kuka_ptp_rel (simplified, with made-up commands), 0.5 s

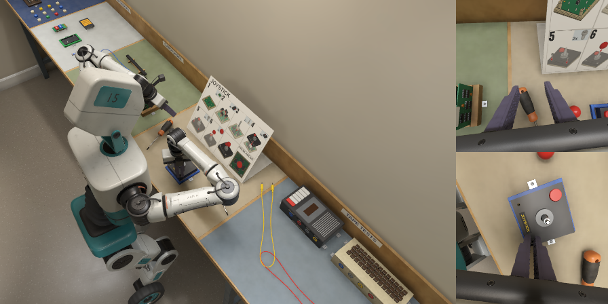R joints 94 24 -84 126 -83 94 34, 297 -53 49, 0 0 -100, 93 -38 0, 7. L joints 127 65 -105 138 -93 82 84, 405 232 132, 47 -1 -88, 16 -98 10, 50. Torso joints 288. Base. Camera -99 -915 1483, 36 48 -80, 83 -55 5

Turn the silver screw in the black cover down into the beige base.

R: PTP_REL {A1 2.61, A2 0.56, A3 -2.38, A4 0.05, A5 1.16, A6 -2.60, A7 57.54}
R: GRIP(0.0)
L: PTP_REL {A1 0.03, A2 -0.07, A3 0.03, A4 -0.06, A5 0.06, A6 0.03, A7 0.00}
